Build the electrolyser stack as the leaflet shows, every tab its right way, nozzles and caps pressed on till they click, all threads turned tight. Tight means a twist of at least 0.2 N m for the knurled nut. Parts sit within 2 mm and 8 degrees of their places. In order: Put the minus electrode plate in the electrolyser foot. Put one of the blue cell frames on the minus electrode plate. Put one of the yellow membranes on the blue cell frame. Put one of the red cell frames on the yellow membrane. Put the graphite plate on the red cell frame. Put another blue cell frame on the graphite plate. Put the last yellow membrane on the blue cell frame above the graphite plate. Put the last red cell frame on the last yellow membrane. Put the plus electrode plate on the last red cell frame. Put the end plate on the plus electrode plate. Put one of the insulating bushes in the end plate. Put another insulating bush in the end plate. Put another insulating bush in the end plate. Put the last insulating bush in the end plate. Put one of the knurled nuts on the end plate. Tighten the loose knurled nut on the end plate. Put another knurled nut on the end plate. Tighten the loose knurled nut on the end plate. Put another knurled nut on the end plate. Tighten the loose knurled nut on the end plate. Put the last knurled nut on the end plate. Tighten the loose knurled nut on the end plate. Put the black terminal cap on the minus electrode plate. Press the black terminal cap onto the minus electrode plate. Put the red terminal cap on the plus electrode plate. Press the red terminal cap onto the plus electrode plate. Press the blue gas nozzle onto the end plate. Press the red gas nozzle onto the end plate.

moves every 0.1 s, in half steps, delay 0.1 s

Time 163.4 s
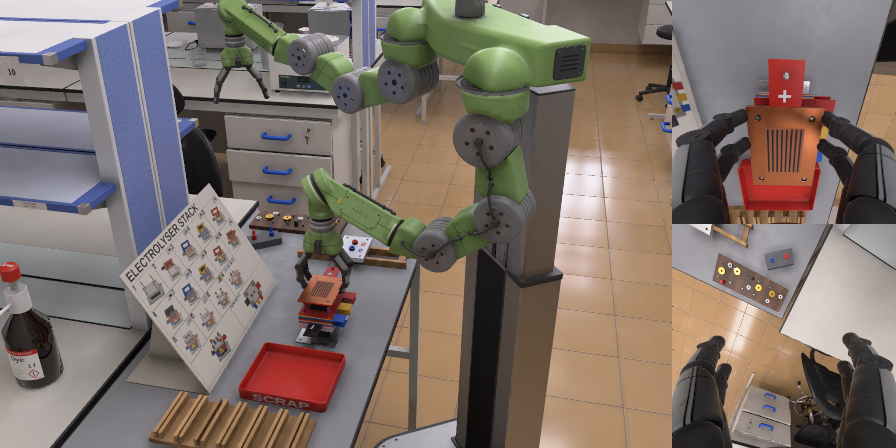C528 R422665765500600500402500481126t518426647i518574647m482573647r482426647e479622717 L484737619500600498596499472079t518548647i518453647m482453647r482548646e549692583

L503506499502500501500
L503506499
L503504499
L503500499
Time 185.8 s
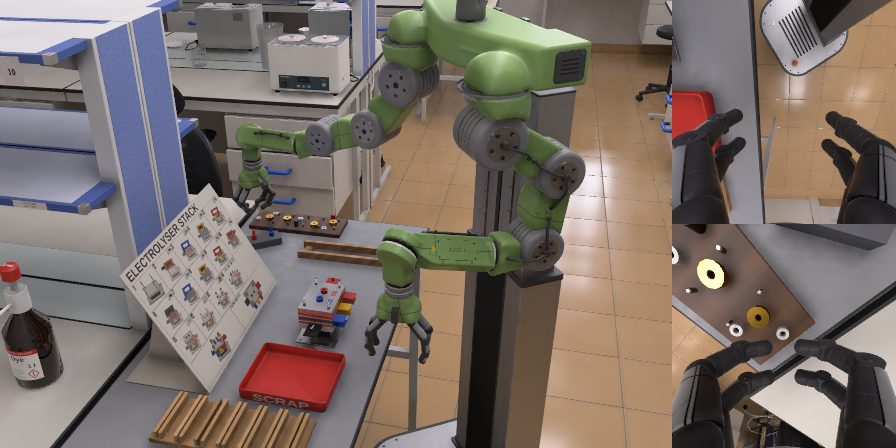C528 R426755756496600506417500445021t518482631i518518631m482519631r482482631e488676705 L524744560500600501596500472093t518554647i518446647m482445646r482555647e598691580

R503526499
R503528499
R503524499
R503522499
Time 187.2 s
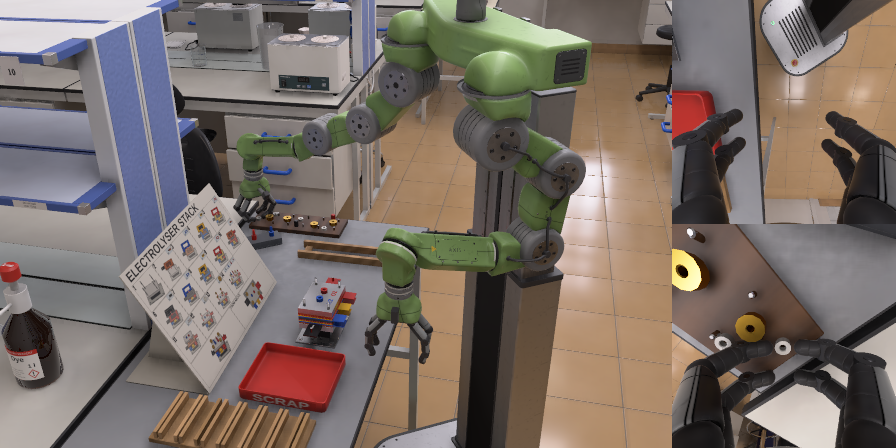C528 R426764756496600506417500445015t518485630i518516630m482516631r482485631e486675707 L524744560500600501596500472093t518554647i518446647m482445646r482555647e598691580

Rt500503500i500495500m500495500r500505500
Rt500498500i500499500m500499500r500501500
Rt500501498i500496497m500496497r500504497
Rt500504497i500492495m500493495r500507495
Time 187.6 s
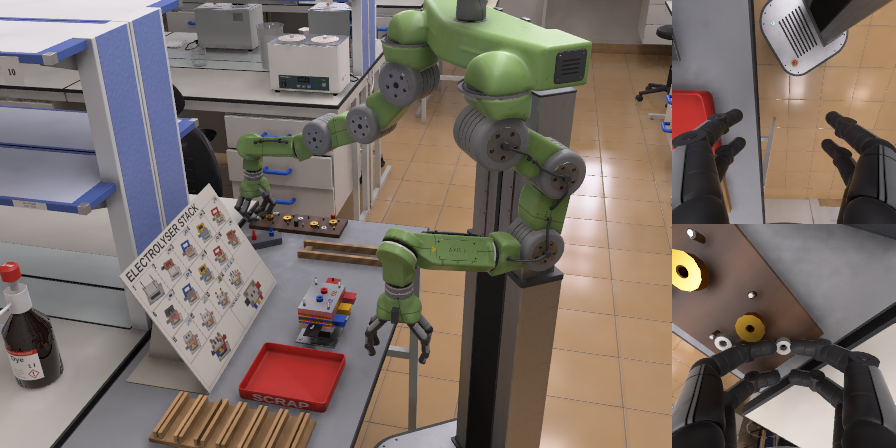C528 R426764756496600506417500445013t518485631i518514631m482512631r482488631e486675707 L524744560500600501596500472093t518554647i518446647m482445646r482555647e598691580

Rt500506497i500491495m500491495r500509495
Rm500494497r500506497
Rt500507497i500490496m500495498r500505498
hold
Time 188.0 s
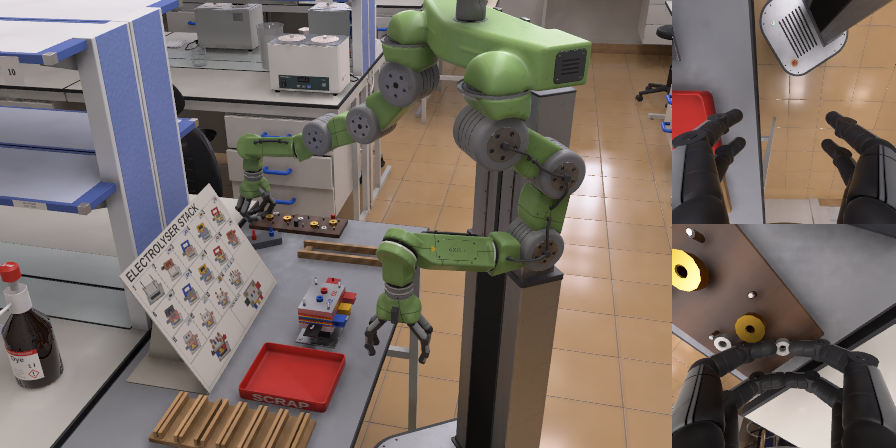C528 R426764756496600506417500445010t518486630i518513629m482507627r482494627e486675707 L524744560500600501596500472093t518554647i518446647m482445646r482555647e598691580

Rt500507497
Rm500495498r500505498
R503490499
R503478499
R503464495503494499500
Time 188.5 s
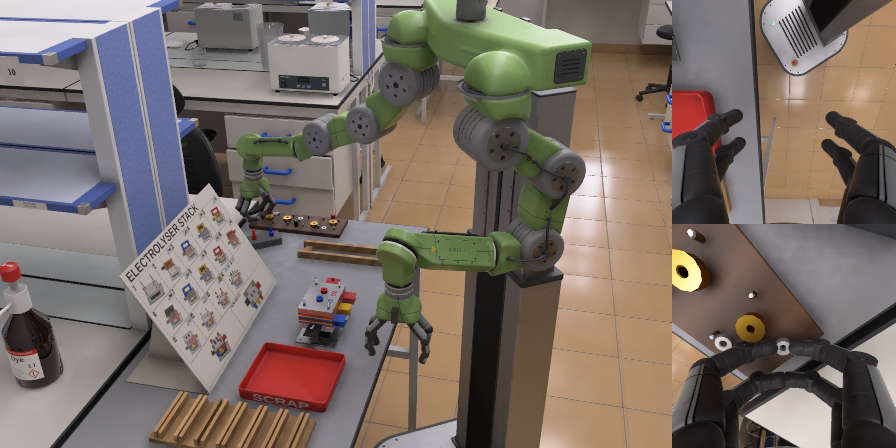C528 R426763756496600507417500445010t518487630i518513630m482506628r482494627e486675707 L524744560500600501596500472093t518554647i518446647m482445646r482555647e598691580

R505452485506486496500
R510452469512472492500
R513456453519456487500
R517464435524446482500
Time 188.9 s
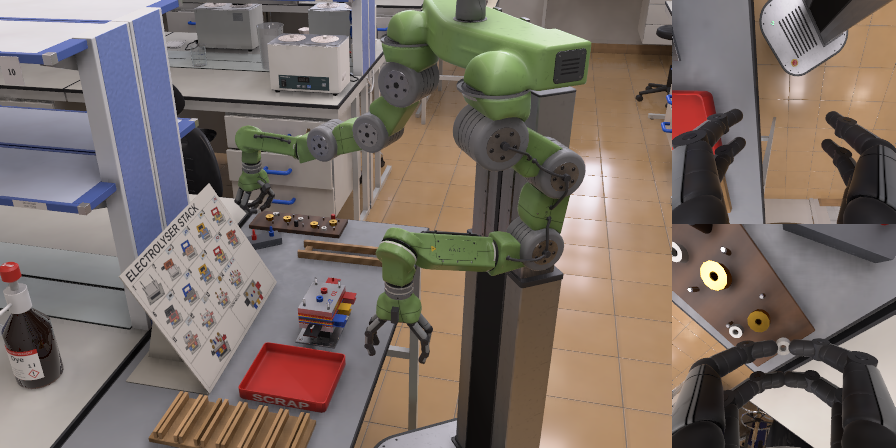C528 R426755753497599511423505436010t518487630i518513630m482506628r482494628e490679701 L524744560500600501596500472093t518554647i518446647m482445646r482555647e598691580

R517468424523442480500
R522472415519438478500
R525474408517438477500
R530478402515438476500
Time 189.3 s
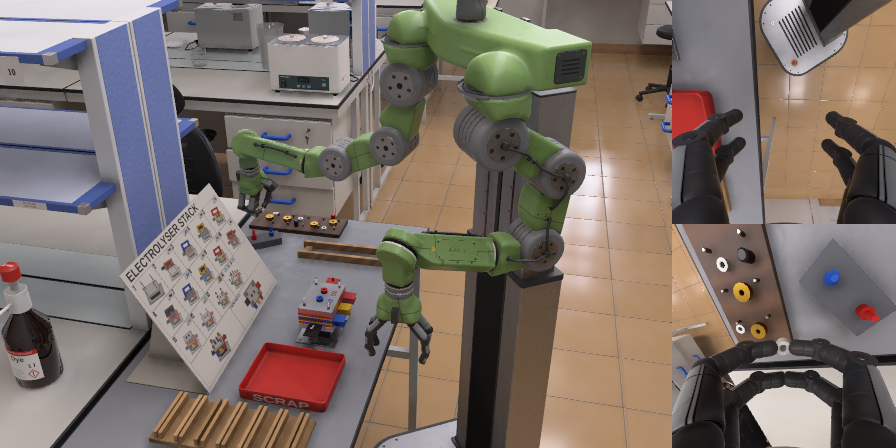C528 R431747736502596528463527411010t518487630i518513630m482506628r482494628e500689683 L524744560500600501596500472093t518554647i518446647m482445646r482555647e598691580

R532482398512438475500e547528442
R533484394508438473500e546524448
R534486392505438474500e545520455
R534488392504438473500
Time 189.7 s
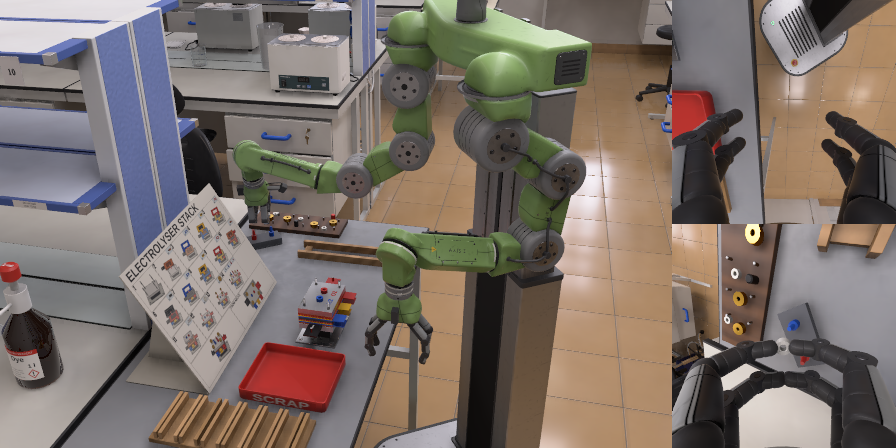C528 R437743715503592538511538408010t518487630i518513630m482506628r482494628e511694671 L524744560500600501596500472093t518554647i518446647m482445646r482555647e598691580

R537492391503438470500
R540492391503438470500
R541494391500438471500
R543494392497436472500
